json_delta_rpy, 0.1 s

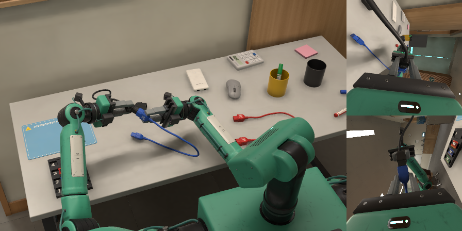R 674 144 205, -23 93 28, 12 31 -94, 27. L 712 201 229, 24 -93 -28, -12 -32 94, 27. Base. Camera -504 445 1349, 69 -23 -68, -31 -95 1

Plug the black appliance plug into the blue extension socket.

{"right": {"grip": 0.16}, "left": {"position": {"x": -1.3, "y": -1.8, "z": -0.6}, "grip": 0.00}}
